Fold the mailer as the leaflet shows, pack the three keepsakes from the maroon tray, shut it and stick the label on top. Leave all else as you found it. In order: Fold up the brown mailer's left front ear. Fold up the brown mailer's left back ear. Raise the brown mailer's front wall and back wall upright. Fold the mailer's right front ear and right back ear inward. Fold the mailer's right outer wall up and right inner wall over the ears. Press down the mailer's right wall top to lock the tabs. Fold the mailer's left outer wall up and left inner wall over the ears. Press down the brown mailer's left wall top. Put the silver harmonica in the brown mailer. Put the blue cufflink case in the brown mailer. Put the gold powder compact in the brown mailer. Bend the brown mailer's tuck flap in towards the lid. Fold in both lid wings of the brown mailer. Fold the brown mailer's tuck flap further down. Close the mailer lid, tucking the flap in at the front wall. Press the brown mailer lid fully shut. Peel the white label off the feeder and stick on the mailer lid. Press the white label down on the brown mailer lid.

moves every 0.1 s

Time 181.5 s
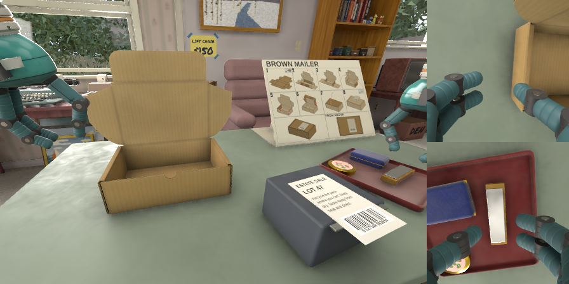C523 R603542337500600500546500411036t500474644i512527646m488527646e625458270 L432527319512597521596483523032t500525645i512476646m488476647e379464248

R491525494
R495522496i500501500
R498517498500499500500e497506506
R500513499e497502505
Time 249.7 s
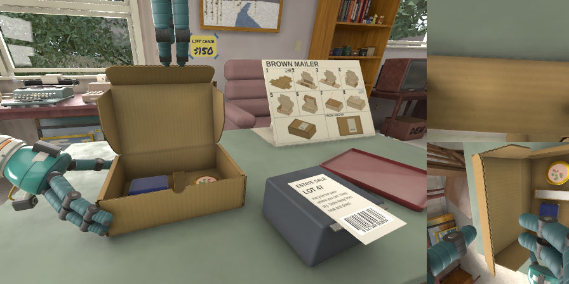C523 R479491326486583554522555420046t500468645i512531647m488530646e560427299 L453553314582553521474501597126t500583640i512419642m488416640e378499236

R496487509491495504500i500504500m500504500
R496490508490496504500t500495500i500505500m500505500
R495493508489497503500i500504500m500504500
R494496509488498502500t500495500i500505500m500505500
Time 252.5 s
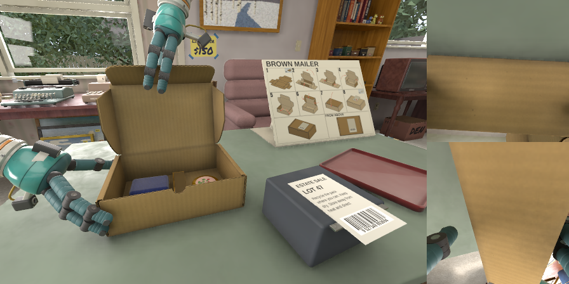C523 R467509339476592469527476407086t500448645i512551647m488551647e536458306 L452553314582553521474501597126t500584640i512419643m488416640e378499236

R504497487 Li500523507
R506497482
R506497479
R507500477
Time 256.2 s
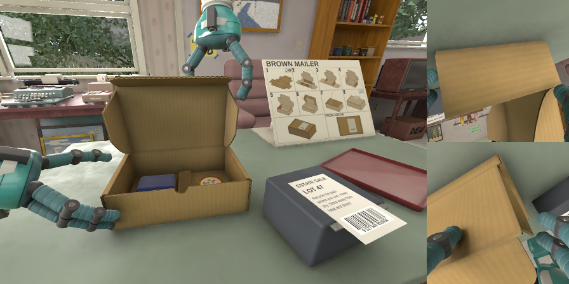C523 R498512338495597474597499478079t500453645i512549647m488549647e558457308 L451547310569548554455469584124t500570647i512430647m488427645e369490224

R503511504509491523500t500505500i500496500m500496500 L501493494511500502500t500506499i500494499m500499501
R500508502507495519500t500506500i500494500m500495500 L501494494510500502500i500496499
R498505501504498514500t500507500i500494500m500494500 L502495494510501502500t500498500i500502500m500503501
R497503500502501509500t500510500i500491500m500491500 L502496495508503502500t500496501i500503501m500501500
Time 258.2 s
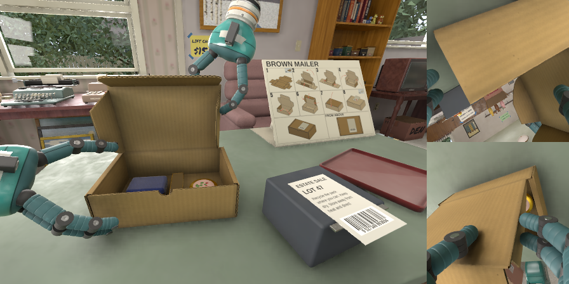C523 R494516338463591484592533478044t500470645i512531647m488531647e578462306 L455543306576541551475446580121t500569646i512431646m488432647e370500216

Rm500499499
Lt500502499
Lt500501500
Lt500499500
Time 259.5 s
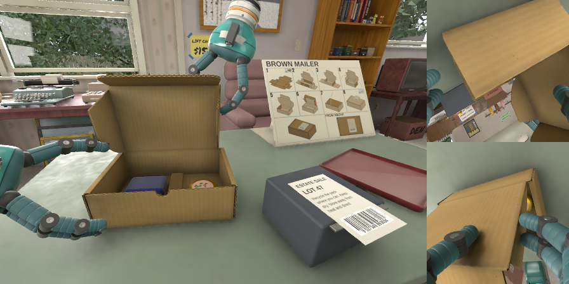C523 R494516338463591484592533478043t500470645i512530647m488531646e578462306 L450543305576541551475446580120t500569645i512432646m488432647e369500212

L484499503498494497500
L495498510497491496500
R501501499502501500500 L505499512497492497500
R501502496505501501500 L510500510498495498500
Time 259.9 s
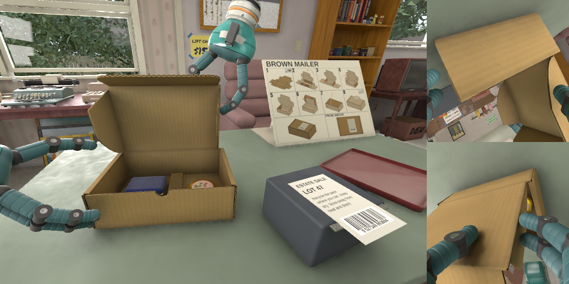C523 R494516338463592485592534478043t500470645i512530647m488531646e579462305 L447542308572540557464451579120t500569645i512432646m488432647e368499212

R501502493507500501500 L513500507
R500502491508499500500 L515501504500500500500
R500502492508500500500 L513501502501501501500
R500502494506500501500 L511501502501502501500
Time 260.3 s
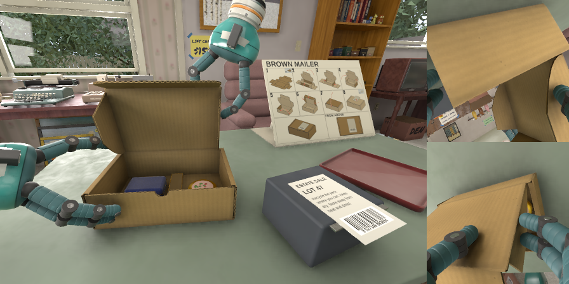C523 R495517335462592496591537482043t500470645i512530647m488531646e584461304 L452543310571539558463451579120t500569645i512432646m488432647e369497218

R500502497 L507500501
hold
Li500501501
R500500499
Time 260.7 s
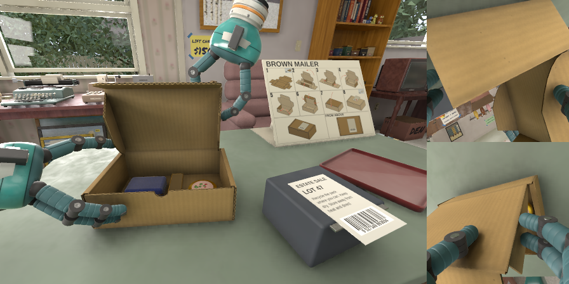C523 R495517334461592498591538483043t500470645i512530647m488531646e585460303 L454543310572539557464451579120t500569645i512431646m488432647e370497219

R500500498501500500500 Li500502501
R500502495506500500500 L500501501
R500504491511500500500 L500502501
R501507487514500501500 L500504500
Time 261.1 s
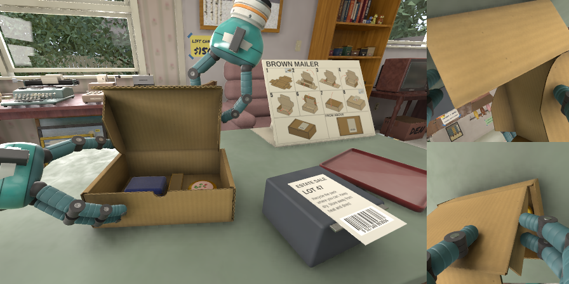C523 R495518332461592506591539486043t500470645i512530647m488531646e588459302 L454543311572539557464451579120t500569645i512432647m488432647e370498219

R501509484517500501500 L500504500
R501510484518499501500 L499504500
R500510485518499501500 L499504500
R500510487516500501500 L499504501i500502500
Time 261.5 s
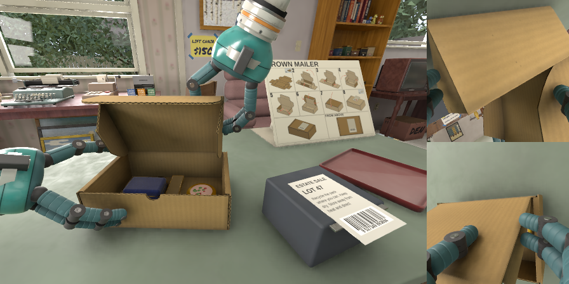C523 R495522326460586530590543498044t500470645i512530647m488531646e593460300 L454545310572539557464451579120t500569645i512432647m488432647e370499219

R500508490512500501500
R500506495507500500500 L500501500
hold
R500502500
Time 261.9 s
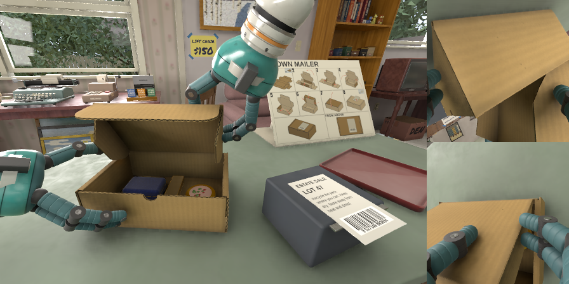C523 R495523324458582540590544503044t500470645i512530647m488532646e593462300 L453545310572539557464451579119t500569645i512433647m488432647e370500218

hold
hold
R500503501 Li500500501
R500505501 L500500501500500500500t500504500i500496500m500496499
R500506501 L498500502499500499500i500495500
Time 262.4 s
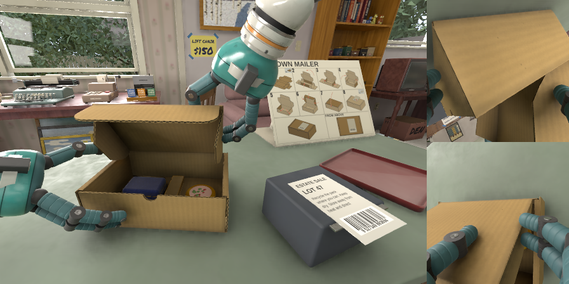C523 R495524323458582540590544503044t500470645i512530647m488532646e593462300 L453546311572539557464451579122t500570645i512432647m488431647e371500218

R500507501 L495500503498500498500t500505500i500496500m500496500
R500507501 L493501503497499498500t500505500i500496500m500496500
R501505501 L492501504496499498500
R501503500500500500500 L492501505496500498500t500503499i500496499m500496499
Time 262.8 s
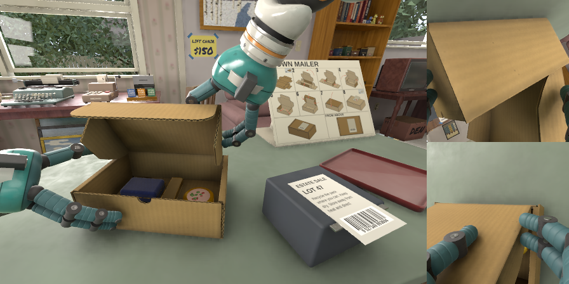C523 R496526324459582540590544503044t500470645i512530647m488531646e593464300 L451546312573540556462456581126t500577645i512424646m488426646e371502217

Re499497500 L493502505495501498500t500502498i500497498m500496498
L494503506494503499500t500503497i500496497m500496497
R499500501 L496503508493504500500t500501499i500498498m500499499
L497504508492505500500t500505497i500495497m500495497
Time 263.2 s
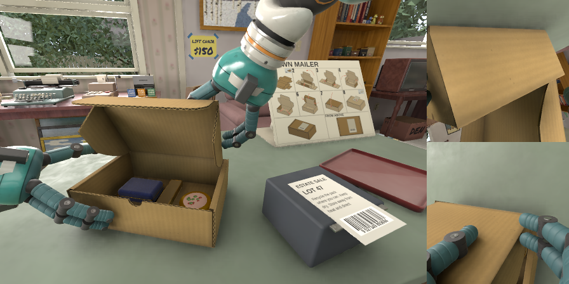C523 R496527324458582540590544503044t500470645i512530647m488531646e593463300 L448547314576543549464464586126t500579643i512420643m488421644e372503220

L497503508492505500500t500502499i500499500m500498499
L498504507492506500500t500506496i500496497m500494495
R500500500 L498505507492506500500t500502498i500499499m500498498
L498504508492506500500t500506496i500495496m500495496
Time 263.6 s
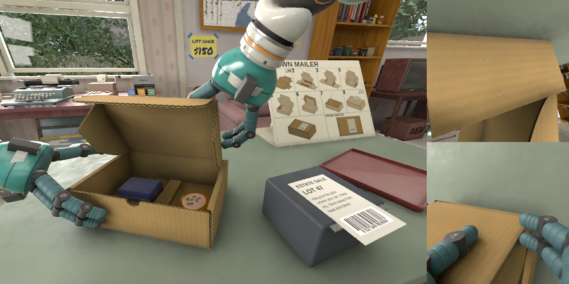C523 R495527324459582540590544503043t500470645i512530647m488531646e593463300 L447549317580548536473475593126t500584640i512417641m488416640e376502228

L499504507492506501500t500504498i500497498m500497499
L500506507491508501500t500506496i500494496m500495497
L501507506490510500500t500504497
L504507506489512499500
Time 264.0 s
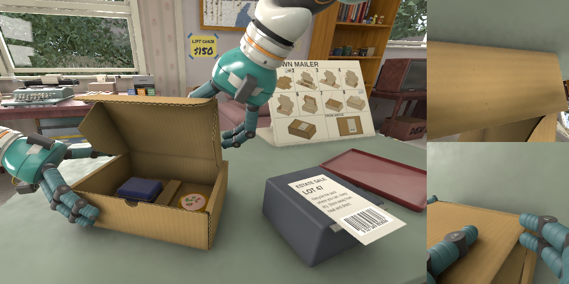C523 R496527324459582540590544503043t500470645i512530647m488531646e593463300 L447551320583552519485488598126t500590636i512412638m488411637e381502238

Rt500490500i500508499m500507500 L506507505490513500500m500499499
L508506503493513500500i500499499m500499499
Rt500492500 L507504501495512500500t500500501i500501501m500502501
Rt500496500i500503500m500504500 L504502500497507500500t500496503i500505503m500505503
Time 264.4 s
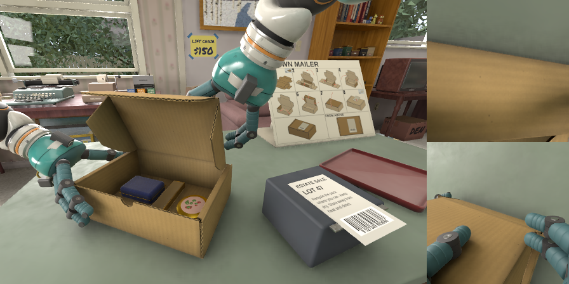C523 R496527324459582540590544503058t500462645i512537646m488537646e593463300 L450554321585553496504500600126t500591635i512410637m488409636e393502251

Rt500497500 Lt500494503i500506503m500506503
L499500500500501500500t500493504i500506504m500507504
hold
L499500500t500497502i500503502
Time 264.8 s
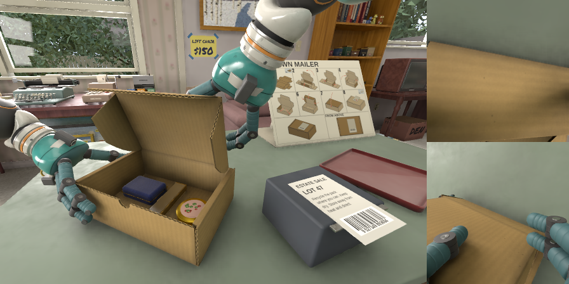C523 R495527324459582540590544503062t500459645i512538646m488539646e593463300 L450554321585553494507501600126t500585639i512416640m488415639e395502253

Lt500497501i500503501m500503502
Lt500497501i500503501
L500500500
Rt500501500 Lt500499501
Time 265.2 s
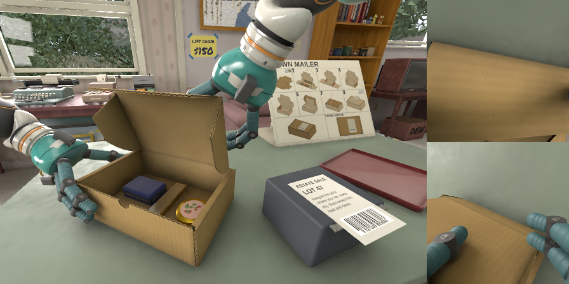C523 R496527324459582540590544503062t500459645i512538646m488539646e593463300 L450554321585553494507501600126t500582641i512420642m488418641e394502253

Rt500501500 Lm500501501
Lt500499501
R501500501t500503500i500498500m500497500
R508497503499500500500t500504500i500497500 Lt500501500i500499500m500499500
R515494506497501501500t500508500i500494500m500494500 L500500500500501501500t500504498i500495498m500497498
R518492510493504503500t500512498i500490499m500491499 L498499503500502504500t500506496i500493496m500495497
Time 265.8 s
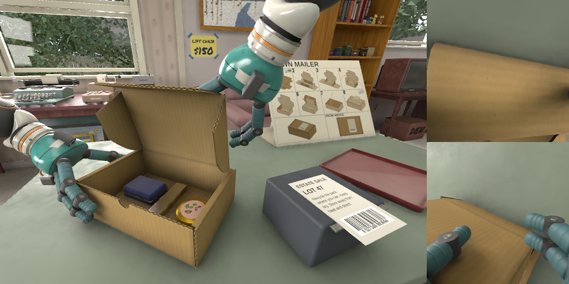C523 R499525325458582539589545502055t500464645i512535646m488536646e596462298 L450554321584553493507501600126t500583641i512418642m488417641e394501253

R518492513488506504500i500491499m500491499 L496498507501503508500i500495497
R515491516483507505500t500501500i500499500m500499500 L497498508501505509500t500506496i500494496m500494496
R513490518480509506500i500501501m500501501 L498499508501507508500i500496497m500496497
R511490519477510508500t500496502i500502501 L500500507501509507500t500505496i500495496m500495496
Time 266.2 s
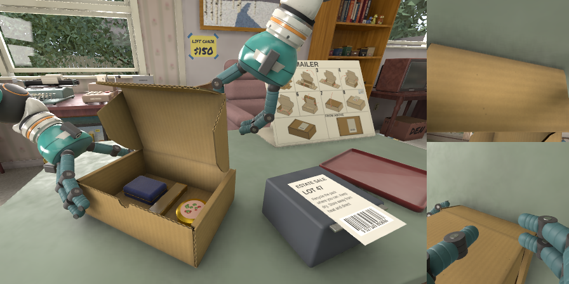C523 R506522331455586523585549480043t500470644i512530646m488530646e602458294 L448553324577563488514501599126t500590636i512411637m488411637e399497258

R509491520475511509500t500499501 L502500505501511505500t500502498i500497498m500497498
R508492520474512509500t500503500i500497500m500497500 L504500503501512503500
R508492519473512509500t500503500 L506500502501512502500
R508491519474512509500t500503500 L507500500500512502500m500501500
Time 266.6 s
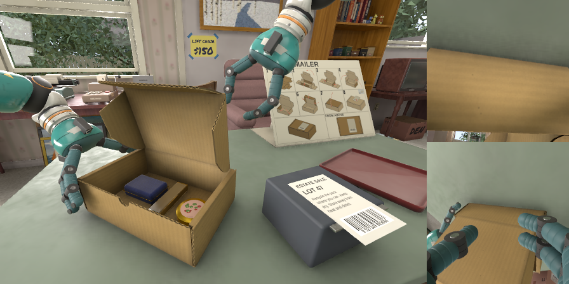C523 R509517340445584498572545447041t500471645i512529647m488529647e600461296 L450553325570567477531500595126t500592634i512408635m488408635e411494266

R508492519474512508500t500507499i500494499m500494499 L506499499500511501500t500497503i500504503m500499500
R507493518476511508500t500502500i500498500m500498500 L504498499500507500500t500499501i500500499m500501501
R507494516479509507500t500499500i500501500 L501499499t500495503i500502501m500504503
R506494513482508506500 Li500502501m500506503
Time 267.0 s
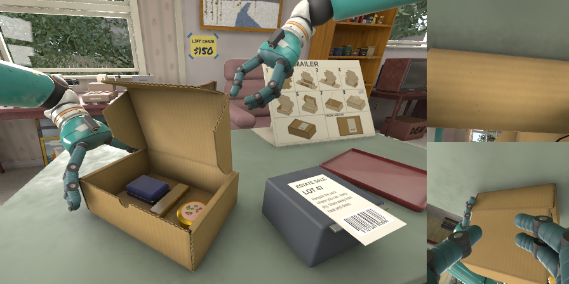C523 R512513347434572478557529423035t500474645i512526646m488526646e594467299 L451553324567568469541501591126t500591635i512410636m488408635e422492271

R504496510485507505500i500501500m500501500 L498499500t500493504i500505503m500507504
R503499506492504503500 Lt500493504i500505503m500507504
L499499500500501501500t500492504i500505502
Lt500492504i500504502m500507504
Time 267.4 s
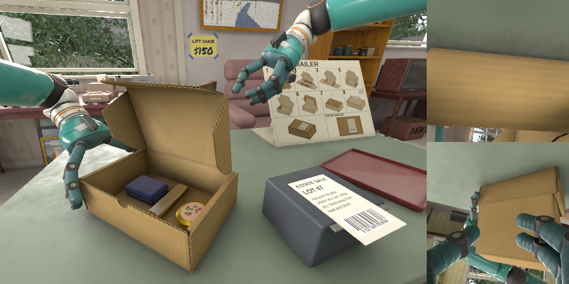C523 R514512350429565473551520416038t500472645i512527646m488527646e592470301 L451553324566568469542501591126t500588637i512415639m488411637e423492272

Lt500492505i500504502m500508505
Lm500509505
Lt500492504i500503501m500510505
Lt500490505i500503502m500511506
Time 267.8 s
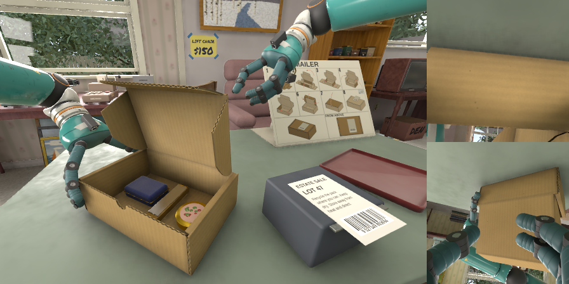C523 R514512350429565473551521416038t500472645i512527646m488527646e592470301 L451552324566569469542501591126t500587638i512418641m488411637e423491272

L498501500500497499500i500503502
L497501497500493499500
L495501494500491500500
R499499500 L495501493500490500500
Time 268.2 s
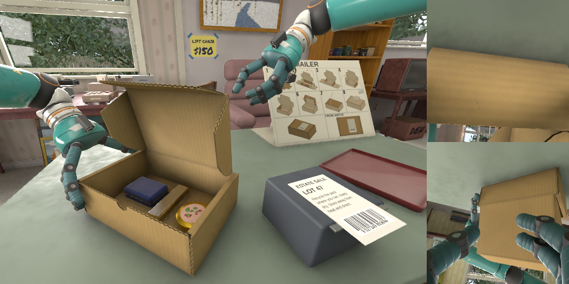C523 R514512350429565473551521416038t500472645i512527646m488527646e592470301 L450552323568568474534501594126t500584639i512421642m488415639e409493266

R500499500499500500500 L496501494500488500500t500491505
L496500493500486500500t500493504i500503502m500505503
L495500492500486500500t500493503i500504502m500505503
L496500494501489499500t500502500i500500502m500500502
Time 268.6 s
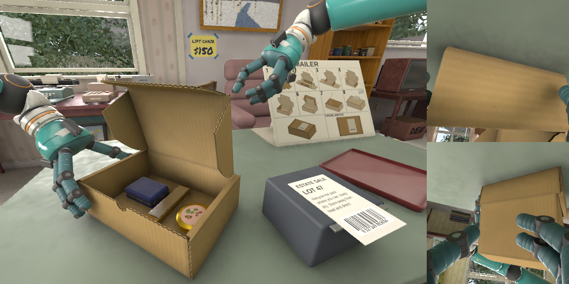C523 R513512350429565473551520416038t500472645i512527646m488527646e591470301 L448553321572569488515502599126t500573645i512423644m488424644e394495256

L498500497t500505499i500500501m500499501
L500500499500499500500
R500501501
hold
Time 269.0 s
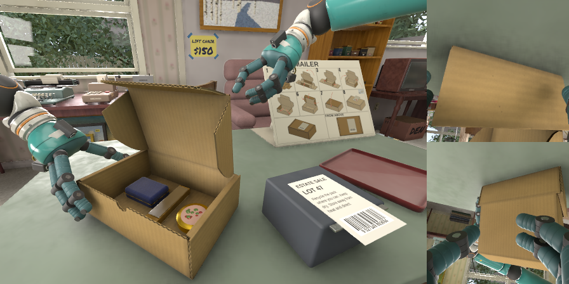C523 R513512350429565473551520416038t500472645i512527646m488527646e591470301 L447552320572568492510501599126t500578644i512423645m488422645e391495253

hold
R499490492502508495500 L497497500t500495502i500503502m500506502
R499480483504517490500 L494494501t500492502
R499473477505523487500t500503500i500497500m500497500 L492491501i500503501
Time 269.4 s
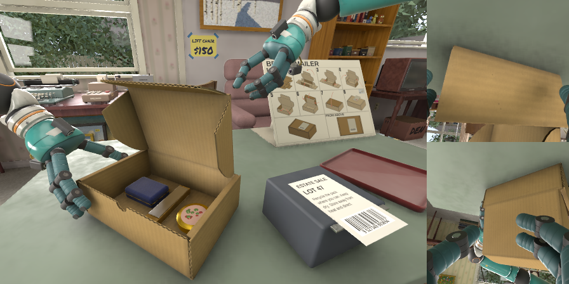C523 R513509348431569480544519412038t500472645i512527646m488527646e599463297 L447552320572568492511501599126t500576645i512424646m488425646e391494253

R497472473505526486500t500499500i500501500m500501500 L490491500t500497500i500504501m500506501
R492473471504526485500t500503500i500498500m500498500e514457481 L489491500t500497499i500506500m500505500
R488475469503525485500t500499500i500500501m500500501 L489491501500499500500i500505500m500505500
R482478468501524485500t500502500i500499500m500499500 L489490500500498500500t500497500i500504500m500504500
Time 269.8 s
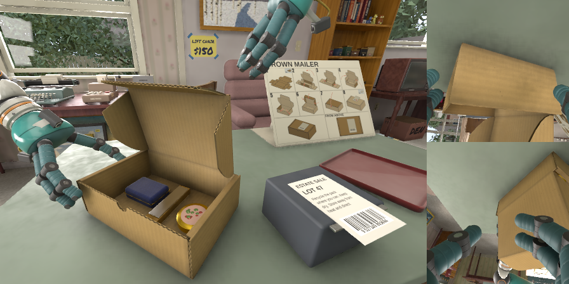C523 R511498337445583510513520403035t500474645i512526646m488526646e605446289 L442548320572568492510501599120t500569646i512431647m488433647e389492252

R474481465498524484500t500499500 L488489498500497500500t500497500i500505500m500503500
R466485463495522483500t500500501 L488490495500497499500t500497500i500505500m500504500
R459490462492519484500e436472521 L488491494500496499500t500497500i500504500m500504500
R455496461490517485500t500502500i500498500m500498500 L488491493500494499500t500497500i500504500m500504500
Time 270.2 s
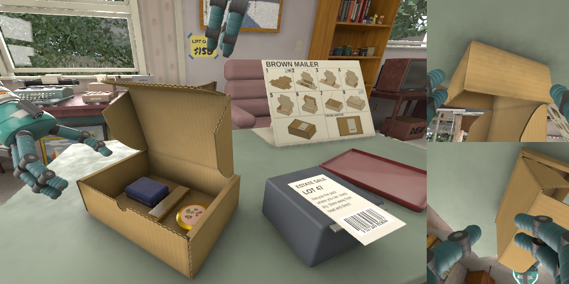C523 R497491319476595520481515403034t500474646i512525646m488525646e586433296 L436543319573568496505501600110t500565646i512437647m488438647e384490248

R455498460490516486500t500501499i500499500m500499500 L488491491500494499500t500497500i500504500m500504500
R458504460491515488500 L488491490500494499500t500497500i500504500m500504500
R462511461493514490500 L488490491501493499500t500497500i500504500m500504500
R469522465495512492500t500502500i500499500m500499500 L488491491501493499500t500492500i500504500m500504500
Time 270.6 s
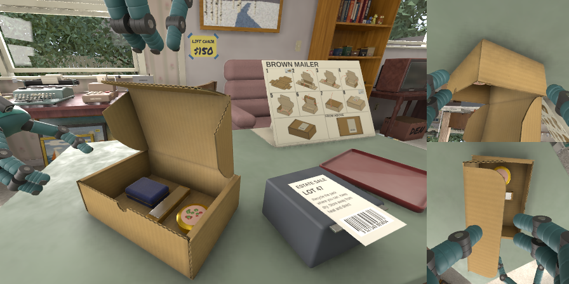C523 R480493301499599510461509408032t500475645i512524646m488524646e555428299 L431539315574567504494500600101t500561646i512442647m488443647e376487239

R478532470497509495500t500506499i500496499m500496499 L488491491500494499500t500497500i500504500m500504500
R486542477498506498500t500501500i500499500m500499500e472512502 L488491492500494499500t500492500i500505500m500504500
R492550484500504500500t500505499i500495499m500495499 L489491491500494499500t500498500i500505500m500504500
R496553491t500498501i500501501m500501501 L488491491500494499500t500492500i500505500m500504500
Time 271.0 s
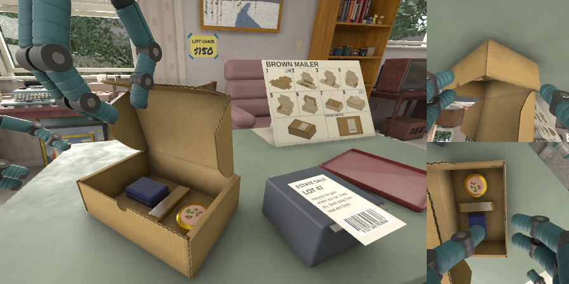C523 R473511290505600508452509413026t500478645i512522646m488522646e541433300 L426535311574566511485500599089t500554646i512447647m488447647e371484231

R499551497500501501500 L488490491500493499500t500499500i500505500m500504500
R501547500 L489492491500494499500t500498500i500505500m500504500
R501538501i500501500m500501500 L490492493501495499500t500499500m500504500
R501527501t500499500 L491493494500495499500t500497500
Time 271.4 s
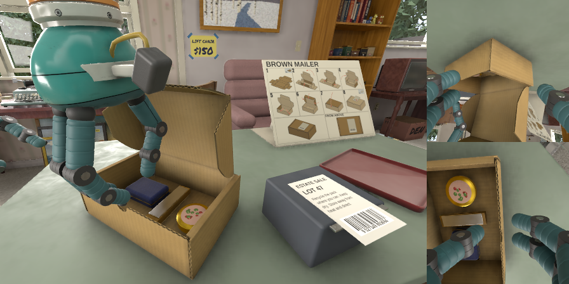C523 R473531290504600508451509413029t500477645i512523647m488523647e537444303 L421531307574565519476500597082t500551646i512453647m488452647e367480223

R500511500 L492494494500496499500t500497500
L494496495500497499500i500503500m500502500
Lt500491500i500509500m500508500
Lt500498500i500502500m500502500
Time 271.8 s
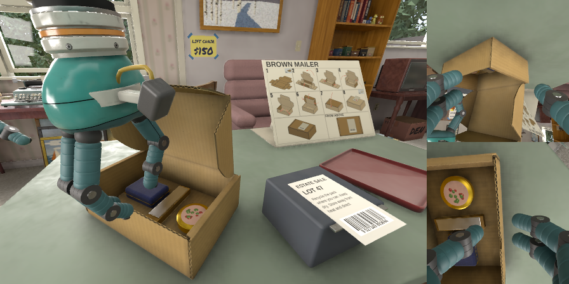C523 R472534290504600508451509413030t500476645i512523647m488523647e536446304 L418529306573564522471500596073t500546646i512457647m488455647e365479220

Lt500501500i500497500m500498500
hold
R500504500t500503499i500498499m500498499 L500500501t500499500i500499500m500500499
R500511500t500513496i500490497m500490497 L500499502501501501500m500502500
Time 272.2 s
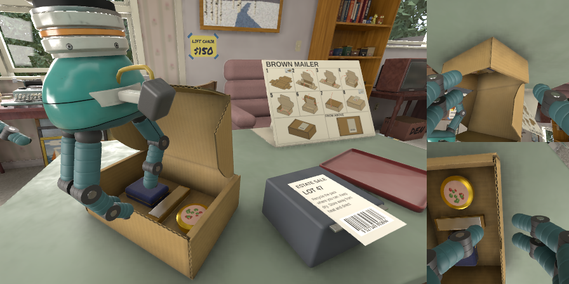C523 R472535290504600508451509413029t500476645i512522646m488522646e536446304 L418529306574564522471500596075t500546646i512455647m488455647e365479220

R500517500t500504500i500495500m500496500 L501498503502502501500i500502500
R500521500t500502501m500497501 L501497504502503501500t500489499i500510500m500509500
R500522499t500504499i500497499m500497499 L501497505502503501500t500498500i500501500m500502500
R500519500t500500501i500500501m500499501 L502496505502503501500t500489498i500509499m500510499
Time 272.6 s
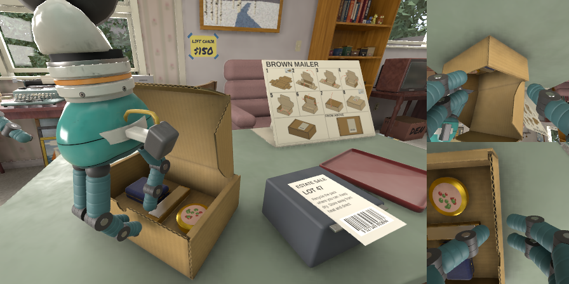C523 R472543290504600508451509413016t500483644i512517646m488517646e534452304 L418528308573565521475497597062t500539645i512460647m488461647e366479222

R500512500t500506498i500495499m500495499 L502496505502503501500t500501500i500501500m500501500
R500505500t500500501i500500501m500500501 L501496505502503501500m500499500
Rt500502502i500497501m500497501 L501496505502503501500t500503500i500499500m500499500
Rt500501502i500497501m500497501 L502497505502504501500
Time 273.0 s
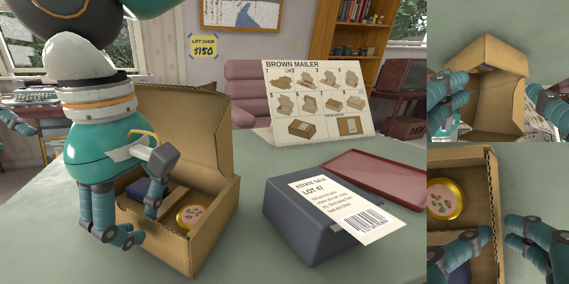C523 R472547290504600508451509413012t500486645i512515646m488515646e534454304 L419526310573565520480494598061t500539645i512462647m488462646e367479224

Rt500504500i500496500m500496500 L502497506502504501500t500497500i500502500m500502500
Rt500506500i500495500m500495500 L501496506502503502500t500491499i500507499m500506499
R501500501500498500500i500495500m500495500 L501496505503503502500t500498500i500501500m500501500
R503500502500495500500t500499500i500495500m500495500 L501497505503503501500t500491499i500508499m500508499
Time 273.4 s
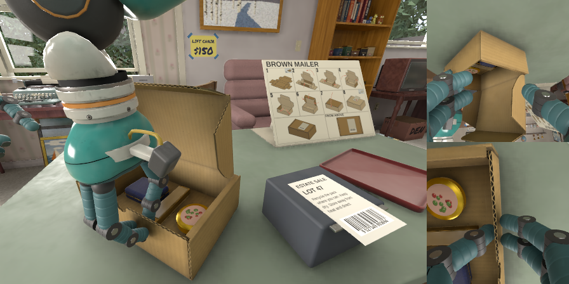C523 R473546290504600508452509413002t500491646i512510647m488509647e534454305 L420524312573566518485490598051t500534645i512466646m488466646e368479227

R505500504500493500500t500498500i500497500m500497500e505497501 L502496505502503501500t500500501i500501501m500501501
R506500506500491500500t500514494i500491496m500491496e506496501 L502496505502503501500t500497500i500503500m500503500
R507500507500489500500t500526486i500483490m500483490 L501497506502504501500t500502501i500500501m500500501
R507500507500488500500t500531480i500476486m500477486 L501497506502504501500
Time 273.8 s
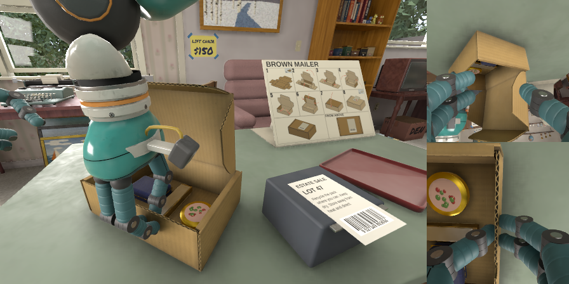C523 R475547292503600508464509407000t500492645i512508647m488506646e537453305 L420523314573567516490486599047t500532645i512468647m488468646e370479230

R508500508500487500500t500529481m500478487 L502496505502503501500t500499500i500501500m500501500
R508500509500486500500i500475486 L501496505502503501500t500493499i500505499m500505499
R508500509500486500500 L501496505503503501500t500497499i500503499m500503499
R508500510500486500500 L502496505503503501500t500490498i500509499m500508499
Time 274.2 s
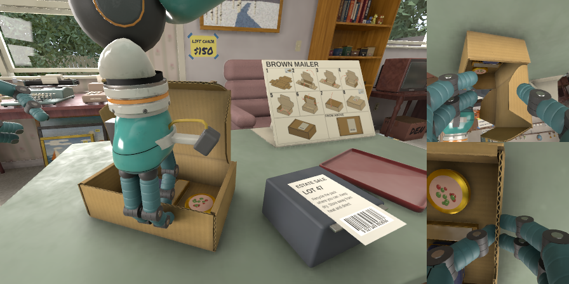C523 R479547296501600508484508402000t500493645i512508646m488506646e542453306 L421521317573567515496482598040t500528645i512471646m488471646e371479233

R507500510500485500500 L502496506502503501500t500500501i500501500m500500501
R507500511500485500500 L502496506502504502500t500494499i500505499m500505499
R507500512500486500500 L501497505502504502500t500502502i500500501m500501501
R507500512500487500500 L501497505502503501500t500498500i500502500m500502500
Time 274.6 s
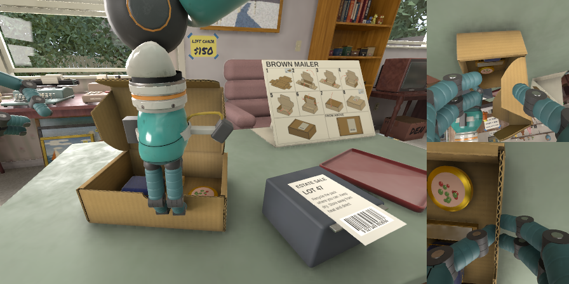C523 R482547301500600508506508401000t500493645i512508646m488506645e547453307 L422519319572568513502479598032t500524645i512476646m488475646e373479236

R506500511500487500500 L501497505502503501500t500503501i500499501m500499501
R505500511501488500500 L501496505502503501500
R505500509501490500500 L502497504502502501500
R504500508500491500500 L501498503502502501500
